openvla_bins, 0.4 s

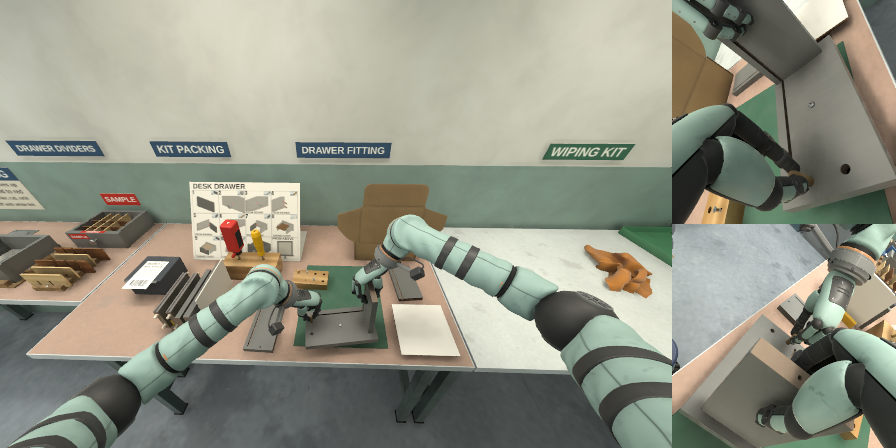R 83 191 574, 11 87 47, -99 12 2, 9, tips 12 25 105, 18 46 104, 4 47 103. L -68 253 612, -1 80 60, -88 28 -39, 0, tips 13 -31 104, 14 -47 106, 5 -38 53. Base. Camera 631, 0 -81 -59

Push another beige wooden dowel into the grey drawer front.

128 128 128 128 128 128 0 128 128 128 128 128 128 128 128 128 128 130 129 128 128 128 7 128 135 130 127 120 130 128 128 128 128 128 128
